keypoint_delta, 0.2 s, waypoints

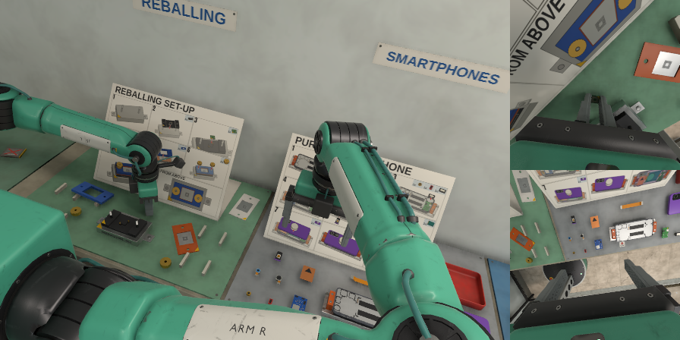R 180 537 511, 0 100 0, 95 0 -33, 110. L -219 772 767, -1 100 0, 30 0 -95, 15. Base. Camera 793, 7 61 79, 99 -11 0

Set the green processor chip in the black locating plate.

R500500500500500499500500499 L498474498498500505501500496 B500500500
